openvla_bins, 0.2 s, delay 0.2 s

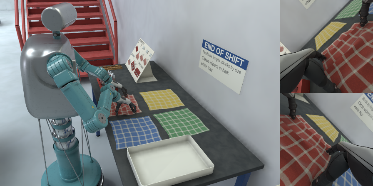R -97 128 1446, 0 87 49, 94 -16 29, 96, tips 16 -9 123, 21 104 125, 4 107 125. L -163 26 1625, 0 87 49, -94 16 -29, 96, tips 15 14 122, 22 -106 124, 4 -110 125. Base. Camera 834, 2 -87 -49

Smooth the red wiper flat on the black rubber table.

128 128 128 128 128 128 255 127 128 128 128 128 128 128 128 128 128 128 128 128 128 128 233 128 126 128 128 128 128 128 131 128 128 128 128
